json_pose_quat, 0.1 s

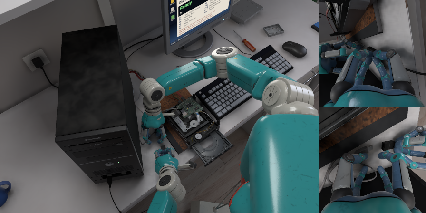R 421 -280 27, -1 38 -93, 47 82 33, 36, tips 0 -24 123, 26 0 123, 0 25 123, -26 0 123. L 372 -224 21, 24 -75 -62, -80 20 -56, 6, tips 0 11 121, 8 0 121, 0 -9 121, -7 0 120. Camera 269 138 937, 14 -52 -84, -99 -16 -7
{"right": {"position": [0.421, -0.280, 0.027], "rotation": [0.053, -0.237, -0.952, -0.184], "gripper": 0.036, "thumb": [0.000, -0.024, 0.123], "index": [0.026, 0.000, 0.123], "middle": [0.000, 0.025, 0.123], "ring": [-0.026, 0.000, 0.123]}, "left": {"position": [0.372, -0.224, 0.021], "rotation": [0.100, 0.467, -0.770, 0.424], "gripper": 0.006, "thumb": [0.000, 0.011, 0.121], "index": [0.008, 0.000, 0.121], "middle": [0.000, -0.009, 0.121], "ring": [-0.007, 0.000, 0.120]}}

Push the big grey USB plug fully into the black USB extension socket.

{"right": {"position": [0.425, -0.275, 0.026], "rotation": [0.042, -0.235, -0.952, -0.190], "gripper": 0.039, "thumb": [0.000, -0.027, 0.124]}, "left": {"position": [0.373, -0.224, 0.020], "gripper": 0.000, "thumb": [0.000, 0.002, 0.116], "index": [-0.006, 0.000, 0.112], "middle": [0.000, 0.006, 0.112], "ring": [0.005, 0.000, 0.112]}}
